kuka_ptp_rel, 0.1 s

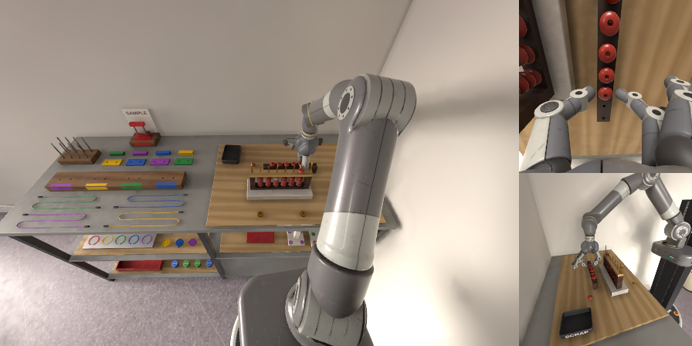R joints 25 38 14 93 -26 55 -14, 646 -155 76, 6 -1 -100, 99 -14 6, 34, tips 0 -30 176, 30 105 171, 0 28 178, -30 110 169. Torso joints 758. Base. Camera 17 145 774, 65 -10 -76, -15 -99 0

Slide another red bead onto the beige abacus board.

PTP_REL {A1 0.08, A2 -0.83, A3 0.10, A4 -0.12, A5 -0.03, A6 1.08, A7 -0.52}
GRIP(36.2)
SET_index({index_x 0.0, index_y 6.9, index_z -4.8})
SET_ring({ring_x 0.0, ring_y 1.0, ring_z -1.2})
